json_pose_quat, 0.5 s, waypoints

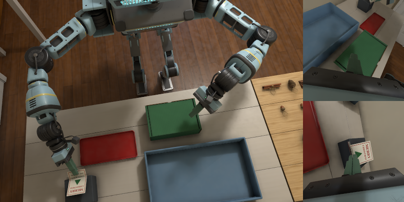R 755 -444 95, 77 26 -58, 61 0 80, 0. L 610 94 154, 32 -63 -70, -89 -46 0, 0. Base. Camera 888 -96 1104, -36 2 -93, 17 99 -4
{"right": {"position": [0.755, -0.444, 0.095], "rotation": [0.228, 0.586, 0.670, 0.395], "gripper": 0.000}, "left": {"position": [0.610, 0.094, 0.154], "rotation": [0.201, 0.788, -0.480, 0.328], "gripper": 0.000}, "base": [0.000, 0.000, 0.000]}

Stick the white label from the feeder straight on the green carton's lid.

{"right": {"position": [0.734, -0.438, 0.174], "rotation": [0.226, 0.587, 0.671, 0.393]}, "left": {"rotation": [0.201, 0.788, -0.481, 0.329]}}
